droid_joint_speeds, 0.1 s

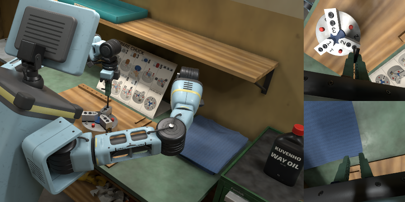R joints 131 42 -83 73 -87 106 -58, 601 -322 161, 0 -1 -100, -100 0 0, 22. L joints 133 12 -79 85 102 -104 -164, 496 12 186, -1 0 -100, 86 50 -1, 6. Torso joints 353. Base. Camera -377 -901 893, 69 52 -50, 65 -75 11

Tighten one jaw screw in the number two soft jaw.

[0.00, -0.01, 0.00, -0.01, 0.00, 0.00, 0.00, 0.80, 0.02, 0.00, 0.01, -0.05, 0.05, -0.01, 0.73, 1.00, 0.000, 0.000, 0.000, 0.00]
